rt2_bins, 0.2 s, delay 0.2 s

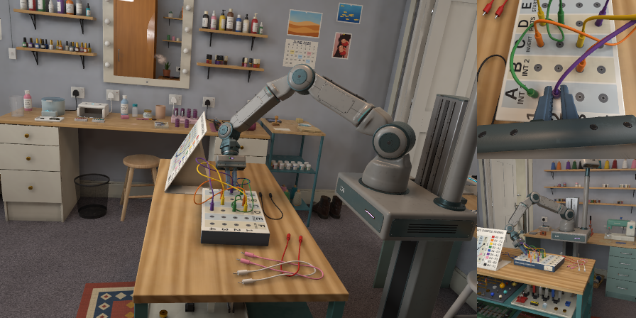R 536 -207 878, -3 62 -79, 100 5 0, 11. Base. Camera 774 1093 1393, -18 -94 -29, -98 16 9

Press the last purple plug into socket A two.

0 128 128 124 129 125 128 251 128 128 128
